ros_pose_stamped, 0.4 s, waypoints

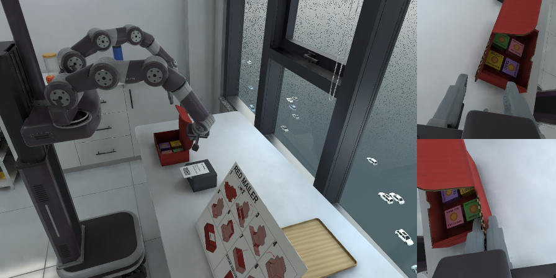R 533 -128 155, -2 69 -72, 97 -17 -19, 7. L 534 181 201, -5 -70 -71, -96 -16 22, 50. Base. Camera 226 -1199 838, 29 80 -53, 94 -33 1
right_pose: {position: {x: 0.5335, y: -0.1279, z: 0.1549}, orientation: {x: -0.730, y: -0.571, z: -0.222, w: 0.302}}
right_gripper: {position: 0.0070}
left_pose: {position: {x: 0.5338, y: 0.1811, z: 0.2010}, orientation: {x: 0.732, y: -0.566, z: 0.212, w: 0.314}}
left_gripper: {position: 0.0502}
base: {forward: 0.0000, left: 0.0000, turn_left: 0.000}

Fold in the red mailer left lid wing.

right_pose: {position: {x: 0.5338, y: -0.1279, z: 0.1546}, orientation: {x: -0.731, y: -0.570, z: -0.221, w: 0.302}}
right_gripper: {position: 0.0064}
left_pose: {position: {x: 0.5381, y: 0.1476, z: 0.1687}, orientation: {x: 0.730, y: -0.568, z: 0.197, w: 0.325}}
